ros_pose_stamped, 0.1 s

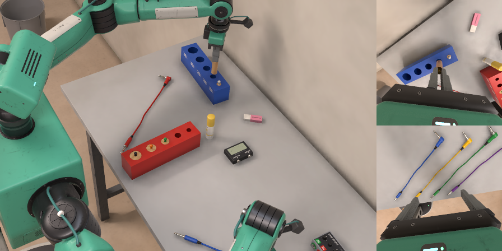R 425 -474 965, 0 0 -100, 0 -100 0, 110. L 760 230 954, -1 0 -100, -65 -76 1, 9. Base. Camera -81 -957 2205, 36 57 -74, 87 -50 4
right_pose: {position: {x: 0.4251, y: -0.4740, z: 0.9653}, orientation: {x: -1.000, y: 0.000, z: 0.001, w: 0.001}}
right_gripper: {position: 0.1100}
left_pose: {position: {x: 0.7600, y: 0.2299, z: 0.9544}, orientation: {x: 0.938, y: -0.347, z: -0.005, w: 0.002}}
left_gripper: {position: 0.0087}
base: {forward: 0.0000, left: 0.0000, turn_left: 0.000}

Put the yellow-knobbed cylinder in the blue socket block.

right_pose: {position: {x: 0.4253, y: -0.4737, z: 0.9654}, orientation: {x: -1.000, y: 0.000, z: 0.001, w: 0.001}}
left_pose: {position: {x: 0.7589, y: 0.2306, z: 0.9515}, orientation: {x: 0.938, y: -0.347, z: -0.004, w: 0.002}}
left_gripper: {position: 0.0000}
